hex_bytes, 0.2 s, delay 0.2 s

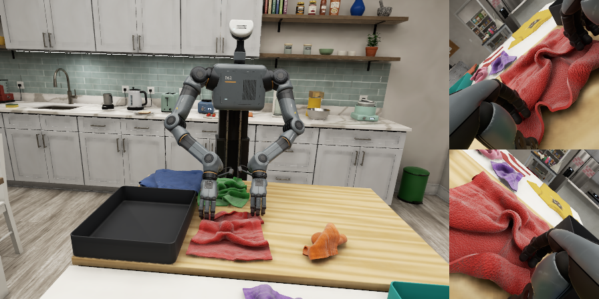R -37 579 1038, -1 100 -4, -8 -4 -100, 55, tips 17 11 124, 27 82 125, 6 83 125, -16 83 121. L 148 578 1070, 1 99 -11, 8 11 99, 31, tips 17 -23 123, 26 -70 124, 6 -71 124, -15 -71 121. Base. Camera 1388, 1 28 96, 100 -3 0

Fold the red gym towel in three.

8077F583D8008008006B1800800800800800800800800800800800800805802816800800800AD1800800800800800800800800800800800800800800800
